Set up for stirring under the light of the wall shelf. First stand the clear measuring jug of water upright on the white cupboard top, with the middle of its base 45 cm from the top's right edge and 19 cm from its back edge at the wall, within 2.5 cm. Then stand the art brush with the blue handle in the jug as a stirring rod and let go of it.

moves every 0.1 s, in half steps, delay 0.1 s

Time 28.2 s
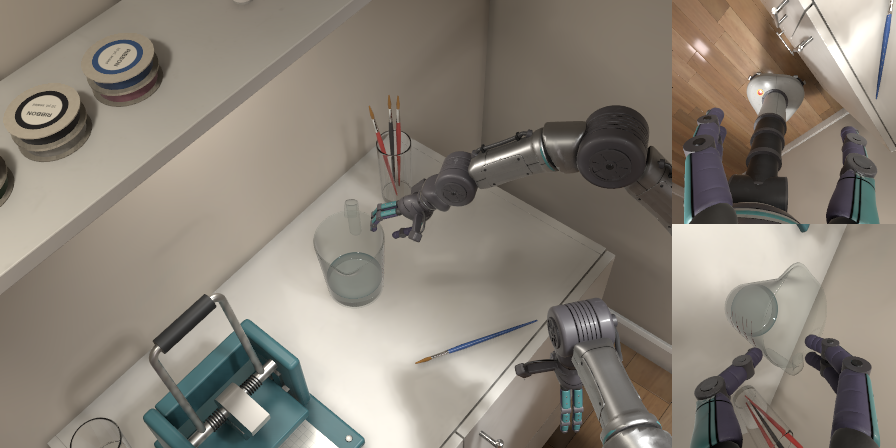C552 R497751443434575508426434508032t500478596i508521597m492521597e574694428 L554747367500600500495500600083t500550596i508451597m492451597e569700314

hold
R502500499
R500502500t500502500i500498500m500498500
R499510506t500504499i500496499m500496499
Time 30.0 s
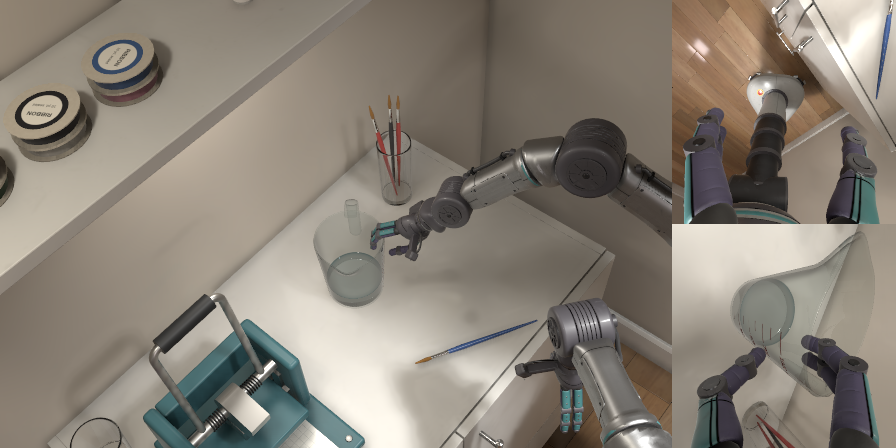C552 R496767445433574509427433509025t500481596i508518597m492518597e569703431 L554747367500600500495500600083t500550596i508451597m492451597e569700314

Rt500505500i500494500m500494500
Ri500495500m500495500
Rt500504500i500494500m500494500
Rt500505500i500494500m500494500
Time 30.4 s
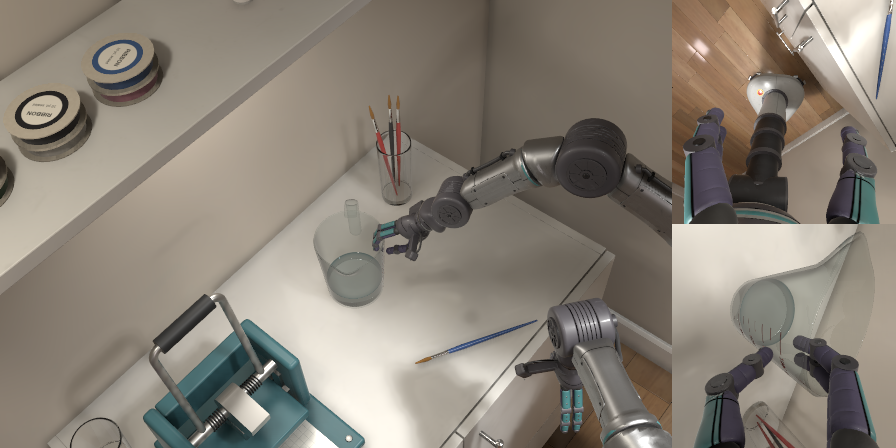C552 R496767445433574509427433509013t500487596i508511597m492511597e569703431 L554747367500600500495500600083t500550596i508451597m492451597e569700314

Ri500494500m500494500
Rt500505500i500494500m500494500
Rt500505500i500499499m500499499
Rt500505498i500494497m500494497
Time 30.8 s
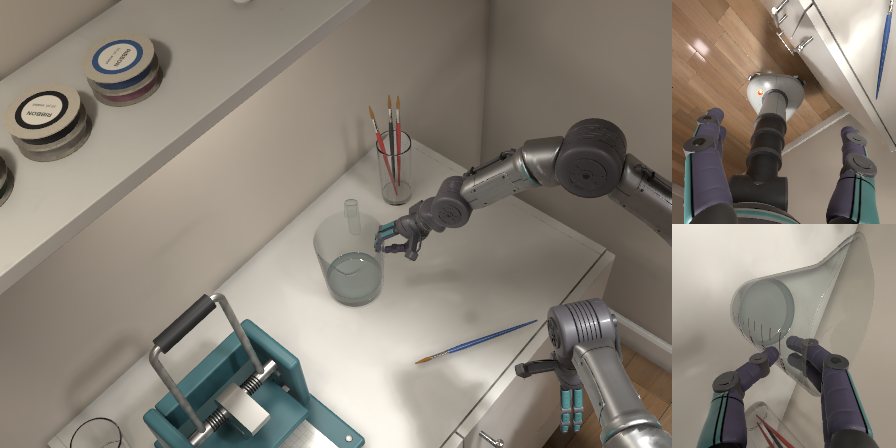C552 R496767445433574509427433509005t500491596i508507598m492507598e569703431 L554747367500600500495500600083t500550596i508451597m492451597e569700314

Rt500516491i500485492m500485492
Rt500524482i500477486m500477486
Rt500526479i500475484m500475484
hold
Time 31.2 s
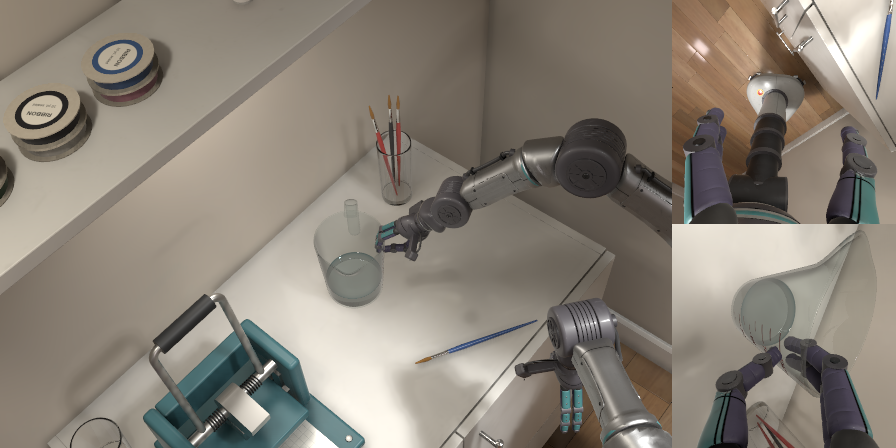C552 R496767445434574509426433509000t500494595i508505597m492505597e569703431 L554747367500600500495500600083t500550596i508451597m492451597e569700314

hold
hold
hold
hold
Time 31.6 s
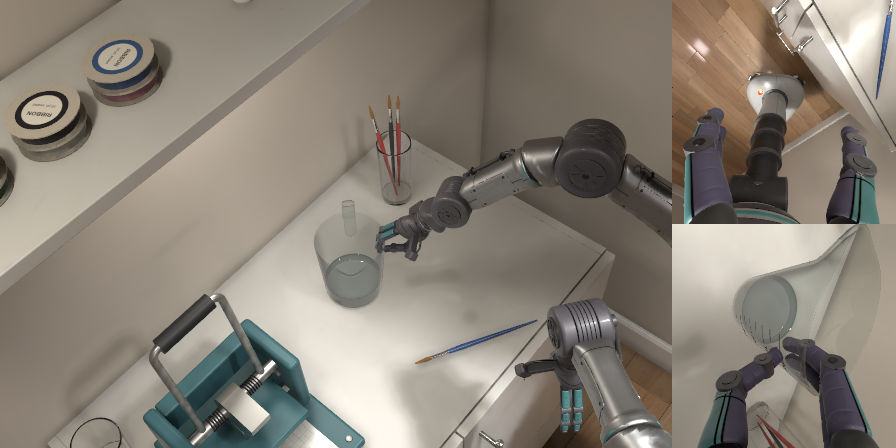C552 R496767445434574509426433509000t500495595i508504596m492505597e569703431 L554747367500600500495500600083t500550596i508451597m492451597e569700314

R500496500
hold
R502496499
hold
